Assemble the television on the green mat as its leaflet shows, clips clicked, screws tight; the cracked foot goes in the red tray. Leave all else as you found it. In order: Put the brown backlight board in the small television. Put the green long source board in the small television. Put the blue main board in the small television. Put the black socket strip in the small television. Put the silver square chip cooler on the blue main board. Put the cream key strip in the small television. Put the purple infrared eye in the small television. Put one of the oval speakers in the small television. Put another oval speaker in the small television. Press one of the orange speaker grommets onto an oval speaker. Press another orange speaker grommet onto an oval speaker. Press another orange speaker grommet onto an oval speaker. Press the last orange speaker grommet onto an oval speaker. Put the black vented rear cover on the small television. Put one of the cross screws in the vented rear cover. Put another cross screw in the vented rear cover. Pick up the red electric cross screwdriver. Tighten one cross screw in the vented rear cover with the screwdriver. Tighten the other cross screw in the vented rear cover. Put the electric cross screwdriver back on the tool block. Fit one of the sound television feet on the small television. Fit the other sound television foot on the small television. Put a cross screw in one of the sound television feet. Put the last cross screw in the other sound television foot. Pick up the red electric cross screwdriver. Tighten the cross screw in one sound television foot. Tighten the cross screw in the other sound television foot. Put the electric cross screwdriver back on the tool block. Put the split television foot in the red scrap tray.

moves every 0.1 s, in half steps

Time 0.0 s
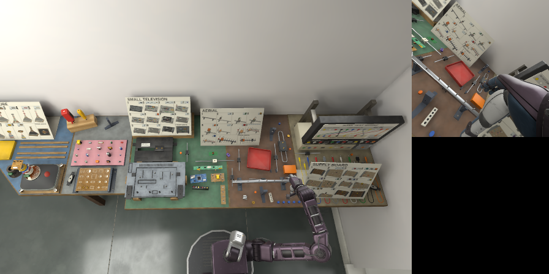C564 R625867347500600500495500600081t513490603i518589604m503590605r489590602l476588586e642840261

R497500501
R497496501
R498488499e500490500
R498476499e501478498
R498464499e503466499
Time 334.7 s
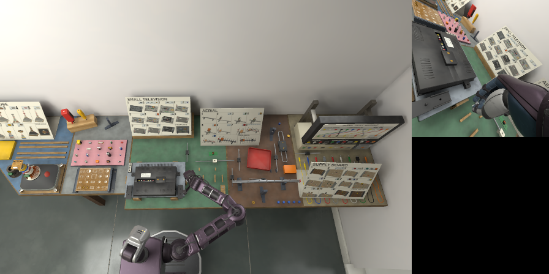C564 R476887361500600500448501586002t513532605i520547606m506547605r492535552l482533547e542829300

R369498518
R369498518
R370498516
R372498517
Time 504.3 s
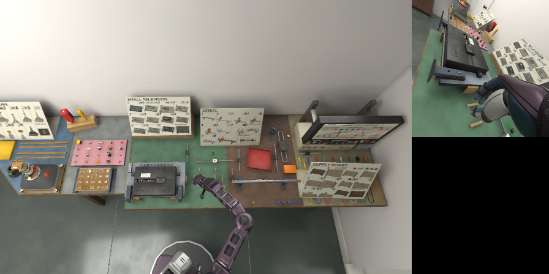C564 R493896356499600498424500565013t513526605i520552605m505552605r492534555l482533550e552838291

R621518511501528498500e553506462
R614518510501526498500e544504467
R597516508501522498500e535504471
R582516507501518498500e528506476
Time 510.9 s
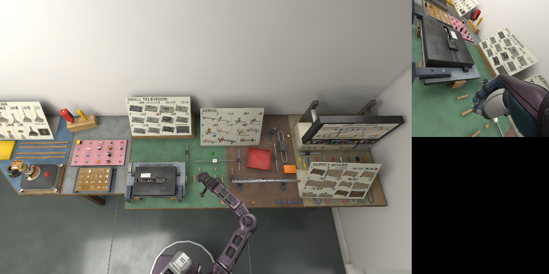C564 R496888357500600500439500579002t513532605i520546606m506547606r491534552l482533547e555829289

R378500491500490500500
R395498493500492500500
R425500493502494501500
R451498495t501503499
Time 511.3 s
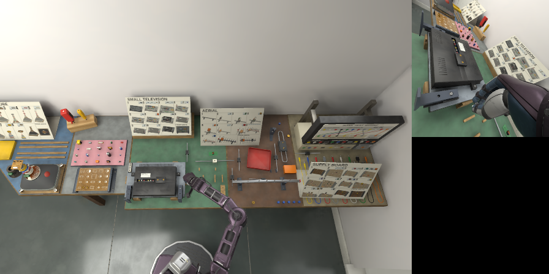C564 R478888356500600500435500576002t513532605i520546606m506547606r491534552l482533547e544830296

R477500497500498500500
hold
R496500498
hold
hold
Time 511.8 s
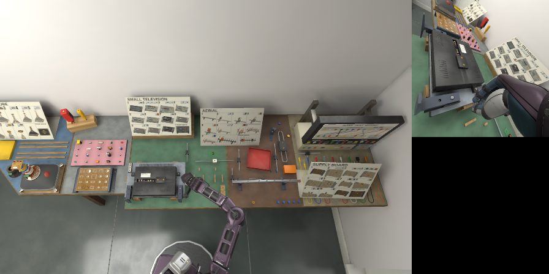C564 R476888356500600500435500576002t513531604i520546606m506546606r491534552l482533547e542830297

hold
hold
R501500498
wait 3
B500501501
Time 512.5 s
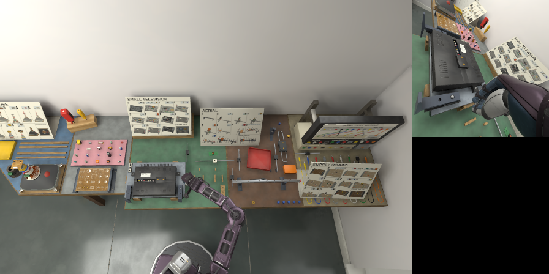C564 R477888356500600500435500576002t513531604i520546606m506546606r491534552l482533547e542830297

B499508509
B496521523
B493535538
B491547551
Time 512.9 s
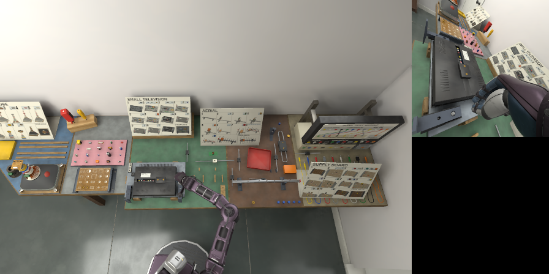C564 R461888358500600500430500572002t513531604i520546606m506546606r491534552l482533547e529830303

B489555561
B487559565
B487557564
B489552558
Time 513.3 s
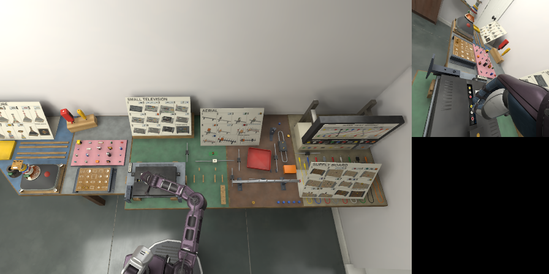C564 R417888357500600500419501559002t513531604i520546606m506546606r491534552l482533547e489830315

B492542547
B494530533
B497515517
hold
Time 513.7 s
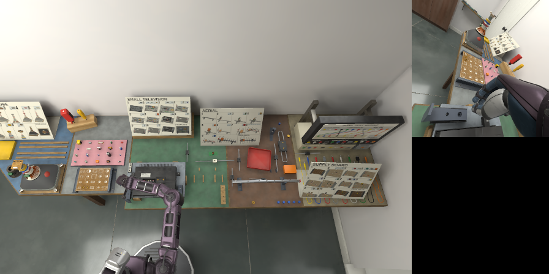C564 R383888352501600500413501549002t513531604i520546606m506546606r491534552l482533547e466830318

R507498499501500503500
hold
hold
hold
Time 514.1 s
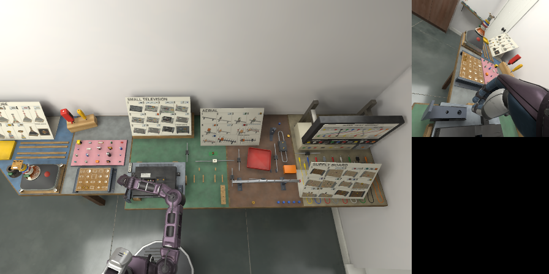C564 R385888352500600500413500549002t513531604i520546606m506546606r491534552l482533547e467830319

hold
hold
R501506498
R501516498
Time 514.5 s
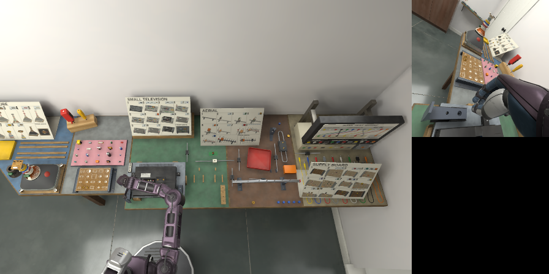C564 R384888352500600500413500549002t513531604i520546606m506546606r491534552l482533547e466830319

R502534496
R502548496
R502556496
R501554498
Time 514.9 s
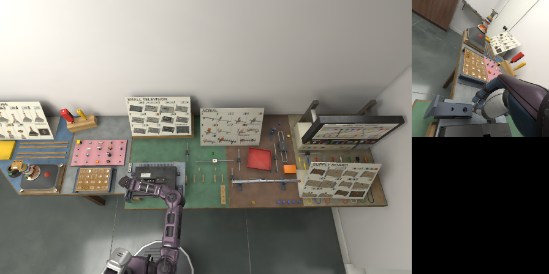C564 R385895352500600500413500549002t513531604i520546606m506546606r491534552l482533547e466836318

R499540497
R499526497
R499512497
hold
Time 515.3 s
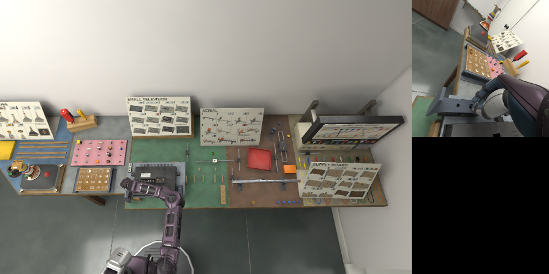C564 R385903352500600500413500549002t513531604i520546606m506546606r491534552l482533547e466840318

hold
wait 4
R499500497497500501500
R498502495494500503500
R498504495494500503500
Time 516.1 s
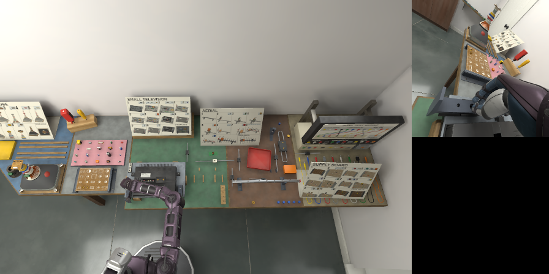C564 R385903351499600498413500549002t513531604i520546606m506546606r491534552l482533547e466840318

R499504497
R499506497
R499508497
R499508497t499503499
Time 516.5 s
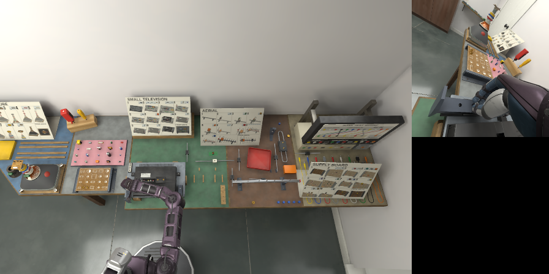C564 R385904351498600497413500549002t513531604i520546606m506546606r491534552l482533547e466841318

R498506499
R497504501
R497502501
R497502501
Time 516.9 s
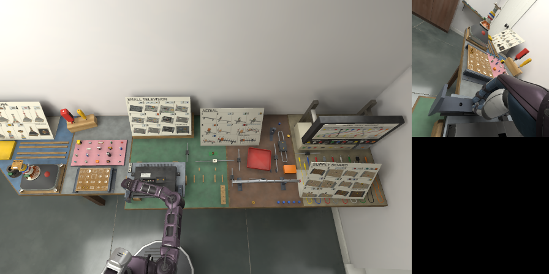C564 R385905351498600497413500549002t512531604i520546606m506546606r491534552l482533547e465842318

hold
R498502499
R496500498
R497500496
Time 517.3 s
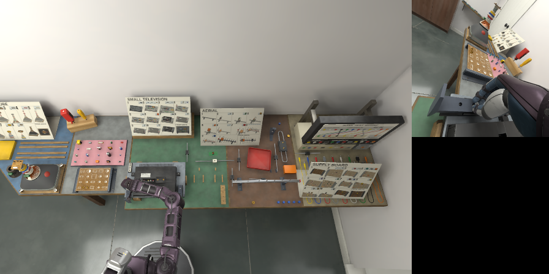C564 R385906352498600497413500549002t512531604i520545606m506546606r491534552l482533547e465842318

R501500498
hold
R501500498
R497500496t501504499
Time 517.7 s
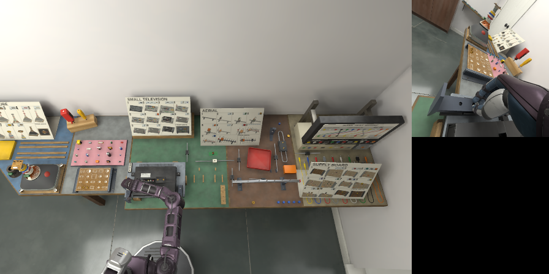C564 R385906352498600497413500549002t512531604i520545606m506546606r491534552l482533547e465842317

R497502496
hold
R498504499
Re497496501
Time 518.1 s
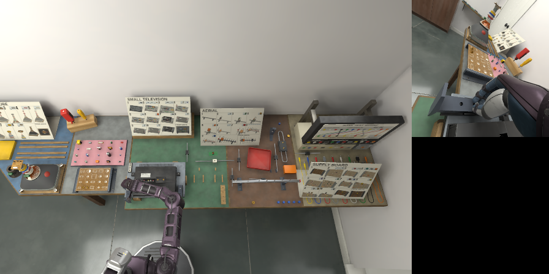C564 R385906352498600497413500549002t513531604i520546606m506546605r491534552l482533547e465843317

R499504497
hold
R498500499
hold
